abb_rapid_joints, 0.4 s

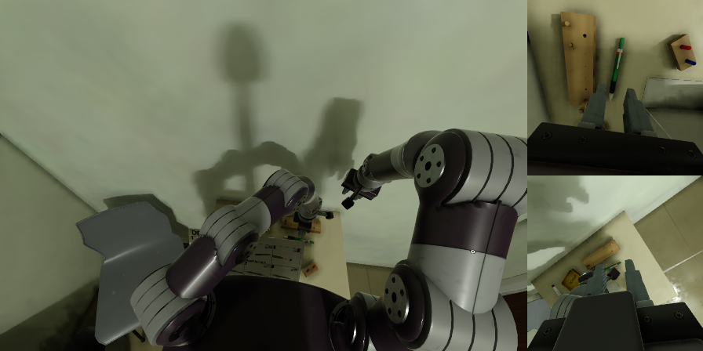R joints 7 6 31 108 0 16 18, 458 -237 382, 33 -4 -94, -40 -91 -10, 30. L joints -39 70 13 68 0 28 122, 431 -108 120, 1 -1 -100, -99 11 -1, 28. Torso joints 864. Base. Camera 18 8 974, 63 8 -78, 13 -99 0
T_ROB_R: MoveAbsJ [6.7,5.7,30.7,107.7,-0.3,16.4,18.2], vmax, fine, tool0;
T_ROB_R: g_MoveTo 29.7;
T_ROB_L: MoveAbsJ [-38.6,70.2,13.1,68.1,0.1,27.8,122.2], vmax, fine, tool0;
T_ROB_L: g_MoveTo 27.6;
Set_torso [863.8];
Set_base [0.0,0.0,0.0];

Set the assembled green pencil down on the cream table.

T_ROB_L: MoveAbsJ [-38.7,69.0,13.0,68.8,0.1,28.7,122.2], vmax, fine, tool0;
Set_base [-0.1,0.0,0.0];
